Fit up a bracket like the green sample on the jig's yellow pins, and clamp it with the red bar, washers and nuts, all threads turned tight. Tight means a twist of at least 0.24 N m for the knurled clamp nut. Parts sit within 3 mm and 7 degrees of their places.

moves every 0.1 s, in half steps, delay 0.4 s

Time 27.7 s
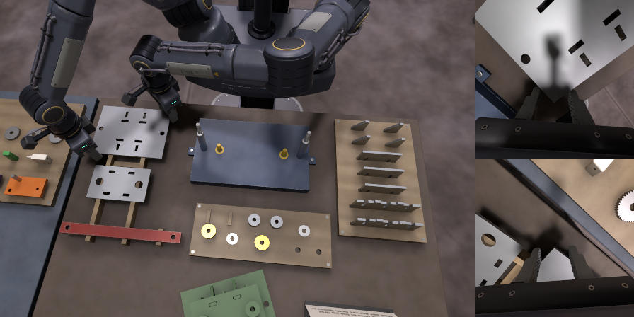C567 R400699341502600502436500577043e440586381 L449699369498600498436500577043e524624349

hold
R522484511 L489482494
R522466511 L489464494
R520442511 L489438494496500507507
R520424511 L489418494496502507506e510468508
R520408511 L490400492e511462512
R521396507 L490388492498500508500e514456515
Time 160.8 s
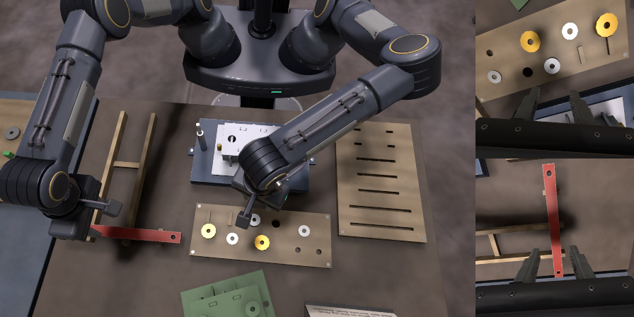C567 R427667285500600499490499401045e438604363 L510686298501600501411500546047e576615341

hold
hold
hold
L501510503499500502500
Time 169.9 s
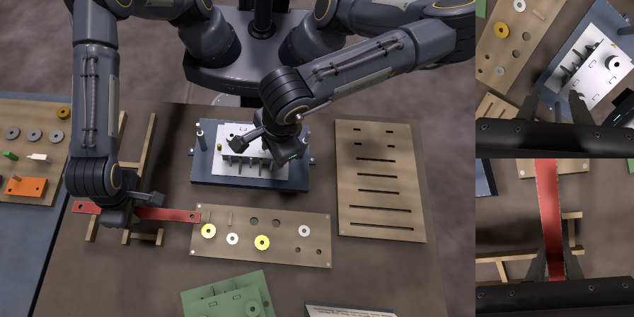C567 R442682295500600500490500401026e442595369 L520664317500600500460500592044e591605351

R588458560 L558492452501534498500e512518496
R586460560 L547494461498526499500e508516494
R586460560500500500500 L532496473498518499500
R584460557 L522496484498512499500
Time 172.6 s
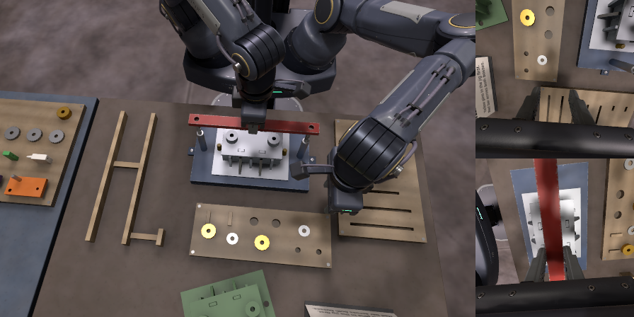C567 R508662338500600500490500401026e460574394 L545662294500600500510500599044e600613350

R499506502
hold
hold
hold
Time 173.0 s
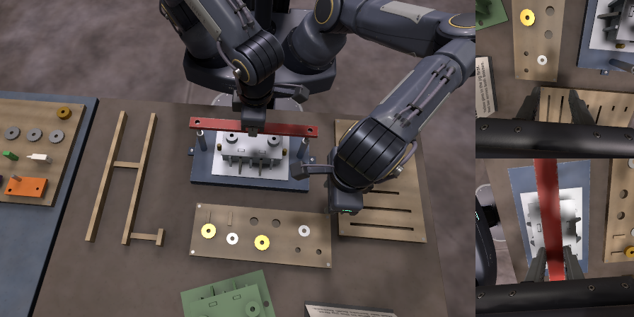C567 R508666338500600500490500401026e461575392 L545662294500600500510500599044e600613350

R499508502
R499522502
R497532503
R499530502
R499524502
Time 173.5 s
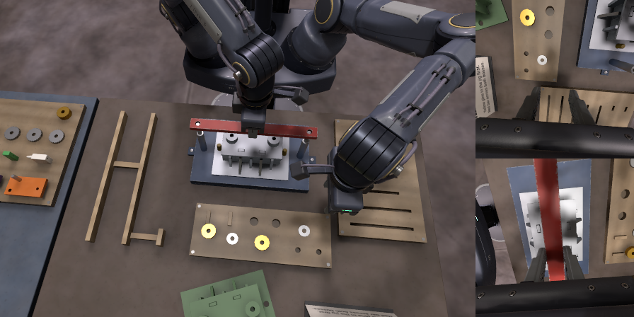C567 R508667338500600500490500401026e461575392 L545662294500600500510500599044e600613350

R499514502
hold
hold
hold
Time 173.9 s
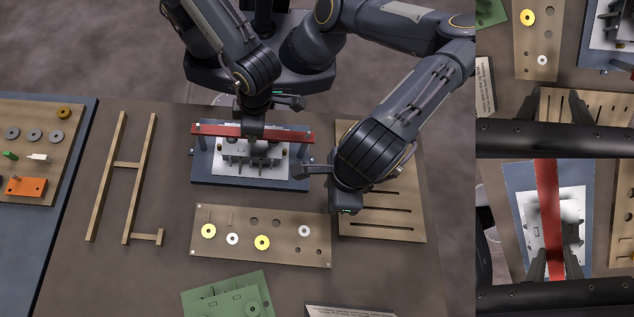C567 R508674338500600500490500401026e462576389 L545662294500600500510500599044e600613350

R499506504500500500516
hold
hold
hold
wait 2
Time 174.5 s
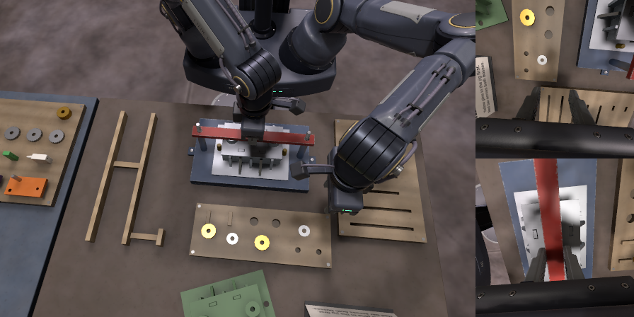C567 R508676338500600500490500401026e463577388 L545662294500600500510500599044e600613350

hold
hold
R499476502
R498456499500500500503
R497450495500506500500
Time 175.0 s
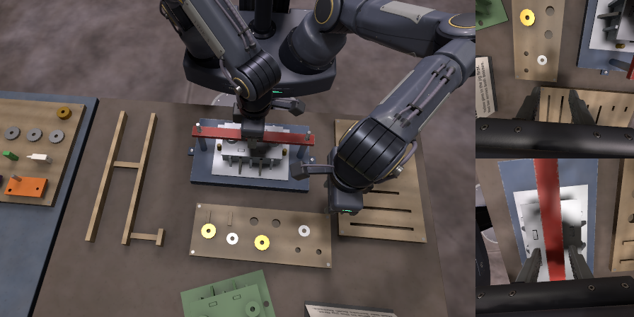C567 R508677338500600500490500401042e463577388 L545662294500600500510500599044e600613350

R495458484500514500500
R488480458500522500500
R484504434500528500500
R481526418500534500500
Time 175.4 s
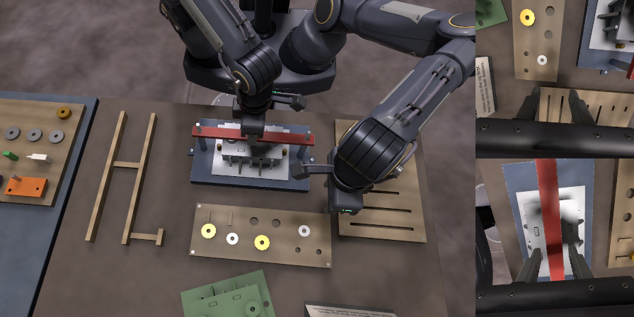C567 R508671338500600500489500401042e462576390 L545662294500600500510500599044e600613350

R478538413500538500500
R478542413498538499500
R478544413498538499500
R477546410498540499500
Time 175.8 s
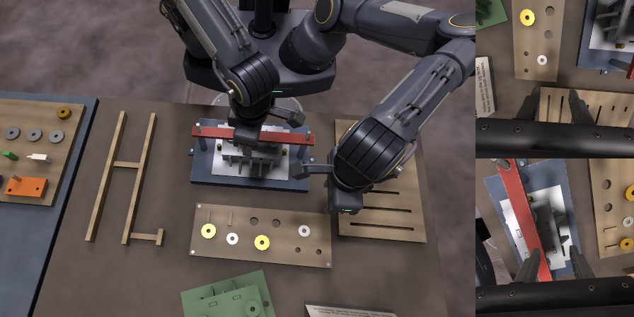C567 R505668327500600500472500404045e463577387 L545662294500600500510500599044e600613350

R479546411498540499500
R478546413498538499500
R481544418498536499500
R483538429498532499500
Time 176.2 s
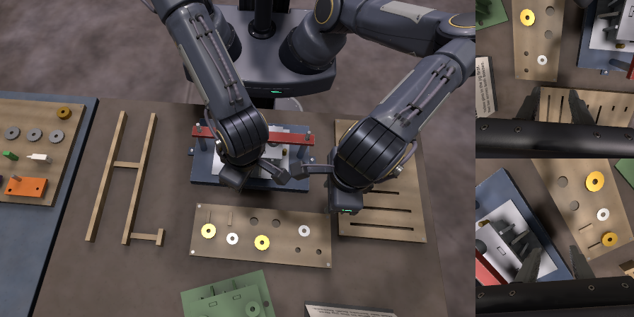C567 R501678308500600501446501416045e468586374 L545662294500600500510500599044e600613350

R485530443498526499500
R488520460498518499500
R493512477500512500500
R497506491
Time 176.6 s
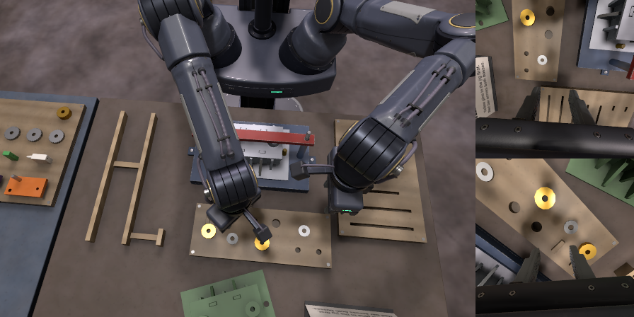C567 R496688289500600500425500434045e472600361 L545662294500600500510500599044e600612350

hold
R499498502
hold
R499500502
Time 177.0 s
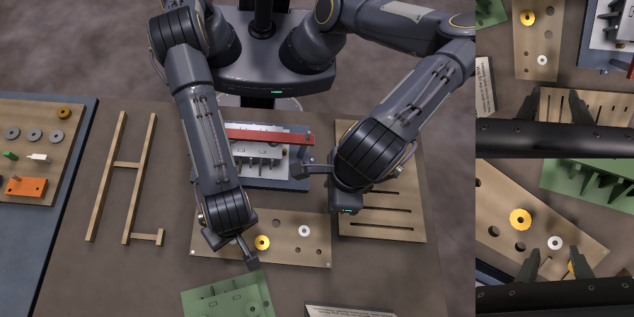C567 R494692281500600501417501444045e474610354 L545662294500600500510500599044e600612350

R499510502
R499520502
R499528502497500501500
R499532502
R501528504
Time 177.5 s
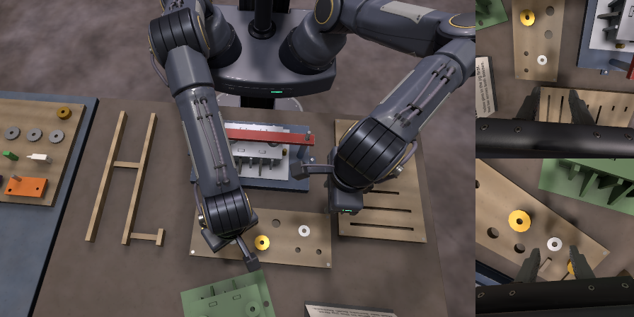C567 R495692281500600500417500444045e474611354 L545662294500600500510500599044e600612350

R499520504
R497508501
hold
hold
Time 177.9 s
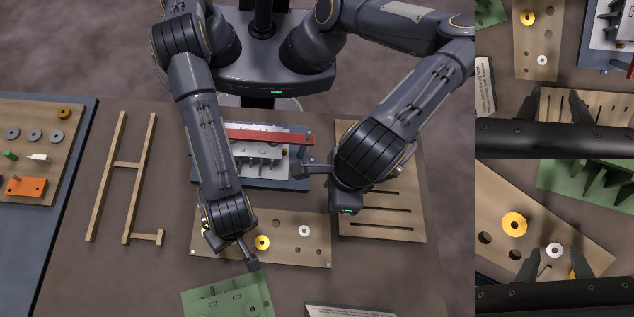C567 R495699281499600500417499444045e474612353 L545662294500600500510500599044e600612350

R499498502500500500460
R499498502500500500460
R499500502500500500460
hold
R499498504500500500462
hold
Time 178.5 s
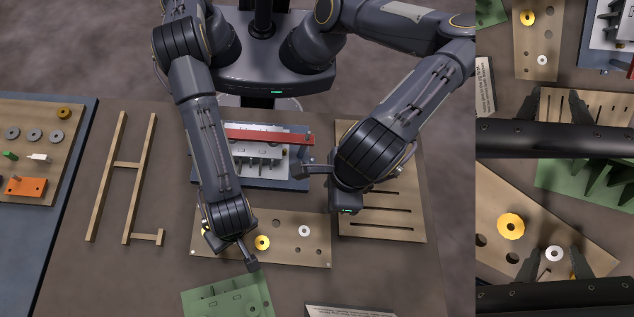C567 R494701281499600500417499444045e474614352 L545662294500600500510500599044e600612350

hold
hold
hold
hold
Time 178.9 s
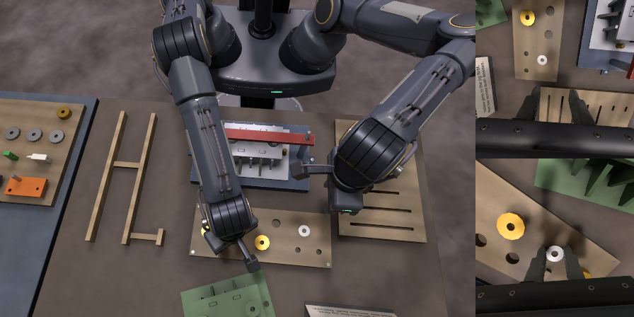C567 R494701281499600500417499444026e474614352 L545662294500600500510500599044e600612350

hold
R499480502 L496512499500486500500
R499462504 L494526494500472500500
R495450515500498500500 L490534492500466500500
R489446534 L490536492498464499500
R482438555500498500500 L490536491498462499500
R476438574500496500500 L490536491500462500500
R474442584 L490536491500462500500e490522484
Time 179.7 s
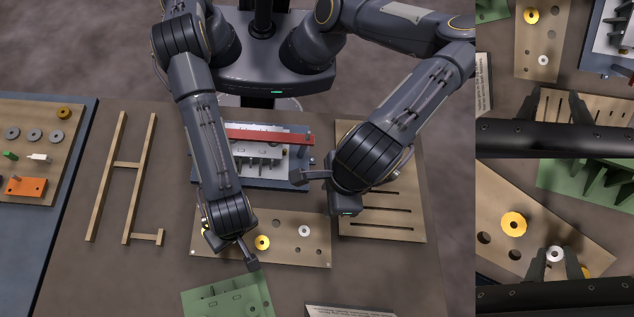C567 R494697281499600500417499444026e474612353 L545664293500600500500500600044e600613349

R471446587503496499500 L490538491500462500500
R471448587 L490536491500462500500
R471450587502498501500 L490536491500462500500
R470448591500496500500 L490536491498462499500
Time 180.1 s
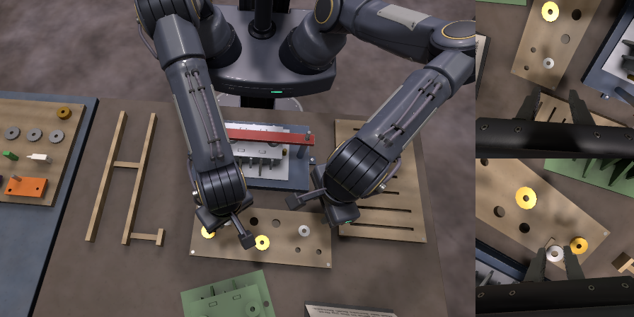C567 R491685292499600499418499442026e470597362 L543673291500600500473500596044e598615347

R471448589e469452582 L490536491498462499500
R471448587502498501500 L490536491500464500500
R474452586502498501500 L492536491500464500500
R474460580502496501500 L492528493500470500500e491522489
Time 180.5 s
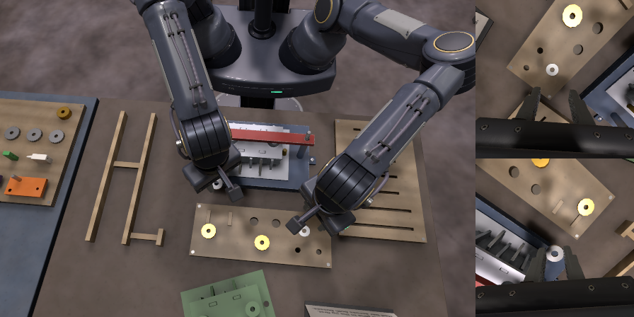C567 R486674310500600499420500440026e462583378 L541681288500600500446500584044e596619345

R477468570 L495518496498478499500
R483486553 L498510499
R487498540 L500504500499496502500
R493510523
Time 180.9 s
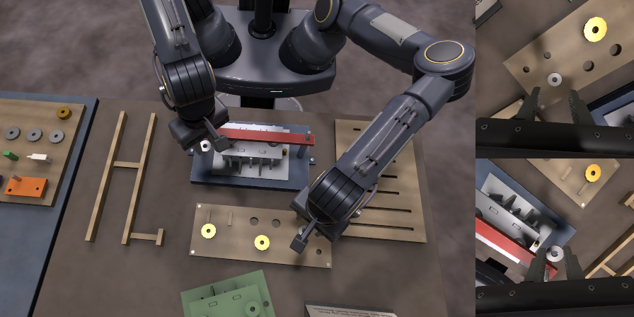C567 R480664328500600499421500439026e454574397 L539689286500600500425500567044e593622342

R497514510500498500500 L499498502500500500500
R499510504
hold
hold
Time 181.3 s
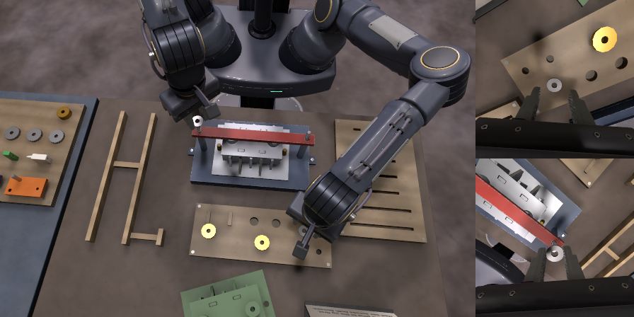C567 R476660341500600500422500437026e449571408 L538692285500600500419500559044e593624341

hold
R499510502 L502508501
R499520502 L502520501
R500524500 L501532503
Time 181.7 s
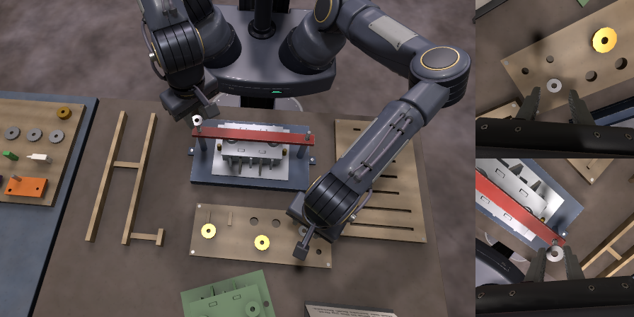C567 R476662342500600500423500437026e448571408 L538692285500600500419500559044e593624341

R499520502 L501534503
R499510502 L499528502
L499520502
hold
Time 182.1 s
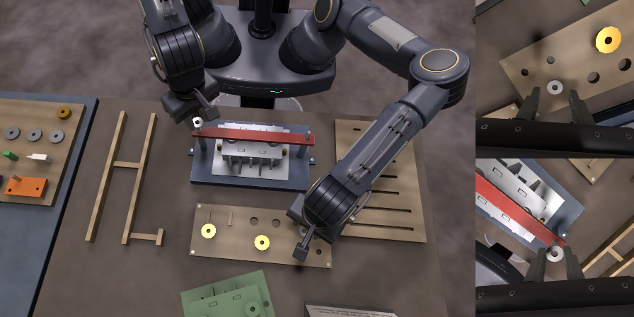C567 R475665342500600500423500437026e449572407 L539695285500600500419500559044e593625341

L501502503
hold
L499498502500500500460
L499498502500500500460
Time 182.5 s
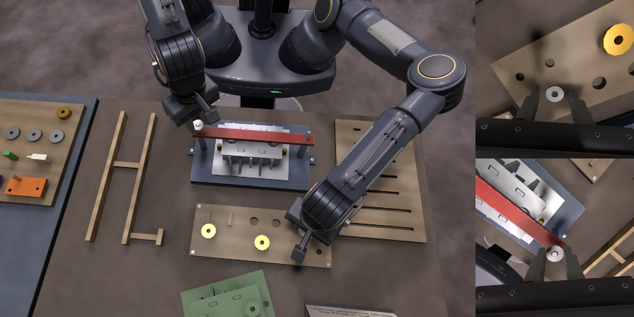C567 R475667342500600500422500437026e449572406 L539701285500600500419500559044e593627340

L499498502500500500460
hold
hold
L499498502500500500467
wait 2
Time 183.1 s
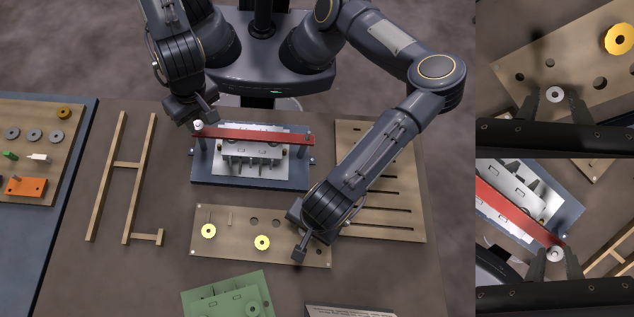C567 R475667341500600500423500437026e449572406 L539701285500600500419500559040e593627340

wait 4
R499514502
R499528502
R499530502
R501522503
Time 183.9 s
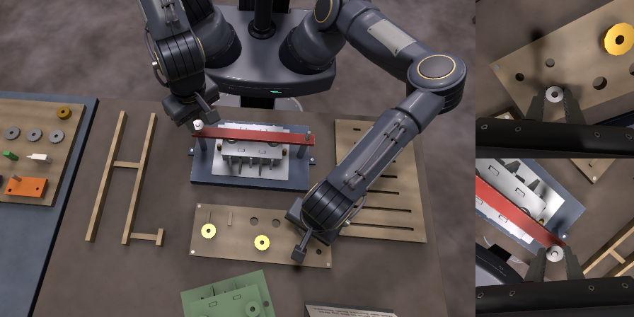C567 R475667341500600500423500437026e449572406 L539701285500600500419500559027e593627340

R501512503
hold
hold
R499502502500500500516
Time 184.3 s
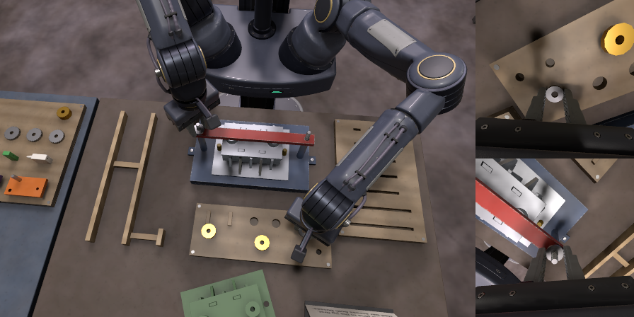C567 R475672341500600500423500437026e450572404 L539701285500600500419500559027e593627340

hold
hold
hold
hold
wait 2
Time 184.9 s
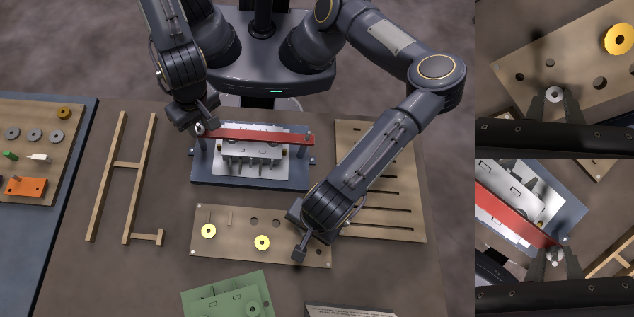C567 R476673341500600500423500437028e450572403 L539701285500600500419500559027e593628340

hold
R499480504 L499480502
R499458504500500500508 L501458504500496500500
R500436500 L499442521498486499500e508470513
R502428494 L500436538500476500500
R503440484 L503436556500468500500
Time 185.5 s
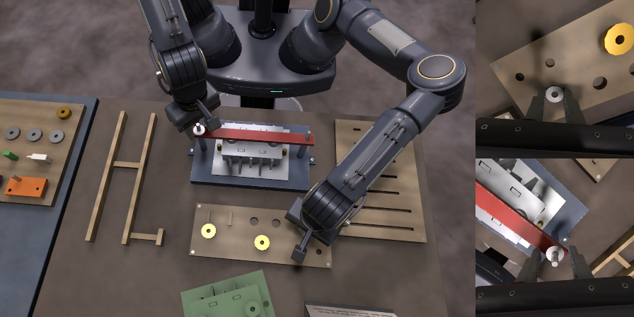C567 R476673341500600500423500437042e450572403 L539701285500600500419500559027e593628340

R503462472 L502434570500464500500
R504496455 L502440577500462500500
R505522439 L501440580502462501500e525446546
R505542426 L502444578502464501500e522450547
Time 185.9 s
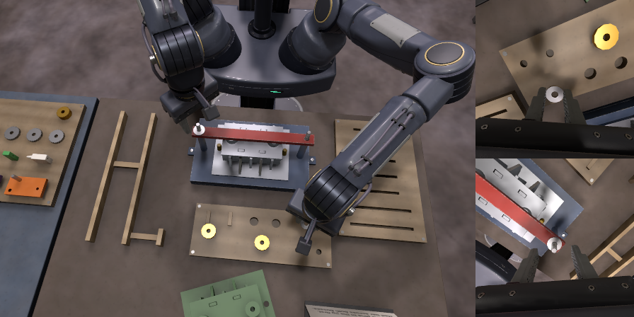C567 R476661341500600500423500437050e448571408 L539690289500600500414500551027e595621343

R507554416 L502442583502462501500e518446554
R507560414 L501444580502462501500e513444557
R506562411 L500442582502462501500e509444562
R506560411 L502450578502466501500e507450561
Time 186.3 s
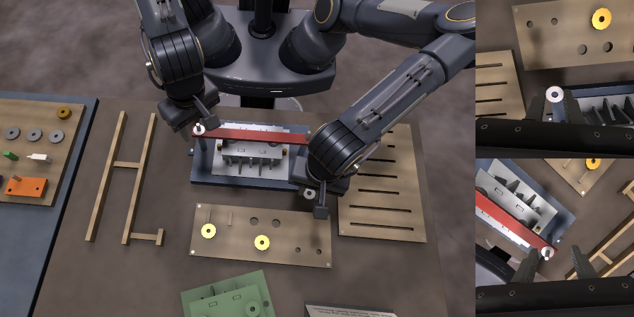C567 R476659331500600500423500437050e451573401 L539677305500600499403500525027e600608353

R508560412 L500460571500470500500e504458558
R508556418 L500476557500476500500
R506552424 L500490544502482501500
R505544434 L500506527502488501500
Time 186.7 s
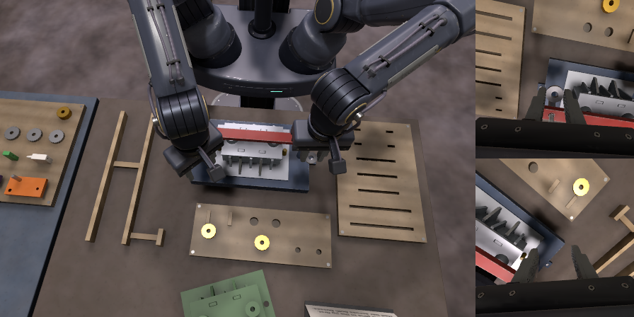C567 R478671313500600501422500437050e458581382 L540665321500600500400500497027e604595366

R504534449 L499514510500492500500
R503524465 L499510504
R501516479
R501506492
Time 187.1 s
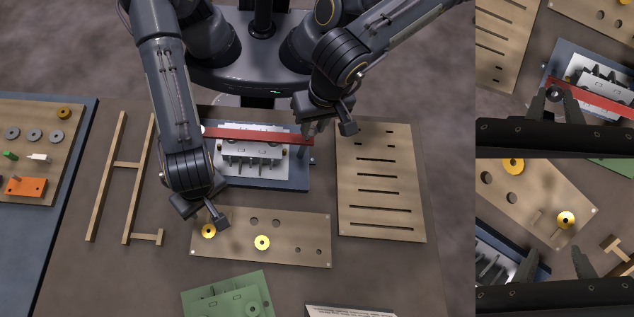C567 R479684294500600501423500437050e463595365 L540660334500600500402500479027e604588377

R501500498
hold
hold
R499512502 L499510502
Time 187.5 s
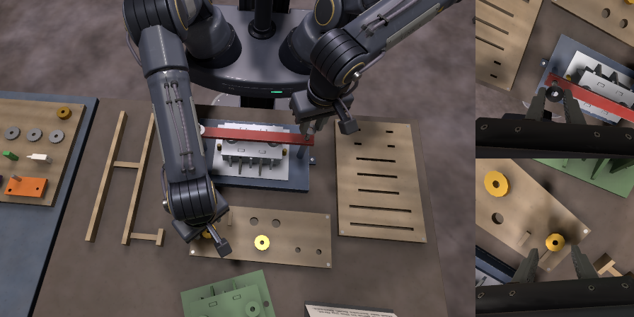C567 R480690286500600500423500437050e465603358 L540662335500600500403500475027e604587377

R499524502 L499522502
R501534503 L499524502
R501536503 L499518502
R499530502 L499510502
